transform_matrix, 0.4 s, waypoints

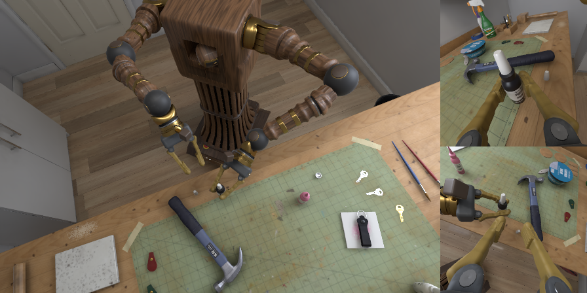R 583 200 163, 41 59 -69, 82 -58 0, 32. L 610 288 68, 91 -26 -31, -28 -96 0, 21. Camera 754 441 861, -33 -25 -91, -41 91 -10
right matrix: 0.402 0.817 0.414 0.583 0.566 -0.577 0.588 0.200 0.719 -0.002 -0.695 0.163; gripper: 0.032
left matrix: 0.296 -0.278 0.914 0.610 -0.091 -0.960 -0.263 0.288 0.951 -0.005 -0.310 0.068; gripper: 0.021

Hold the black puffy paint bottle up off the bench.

right matrix: 0.403 0.816 0.414 0.583 0.567 -0.578 0.587 0.200 0.719 -0.002 -0.695 0.163
left matrix: 0.269 -0.494 0.827 0.605 -0.157 -0.870 -0.468 0.216 0.950 -0.004 -0.311 0.067; gripper: 0.015
